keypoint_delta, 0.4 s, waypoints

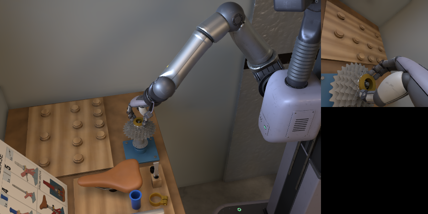R -80 882 951, 0 100 0, -83 0 55, 33, tips 14 17 104, 20 61 106, 5 63 105, -8 36 47. Base. Camera 1044, 0 65 76, 100 1 0

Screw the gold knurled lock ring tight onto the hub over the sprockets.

R500501499458500493542500509t500507499i500497499m500496498r500500500 B500500500
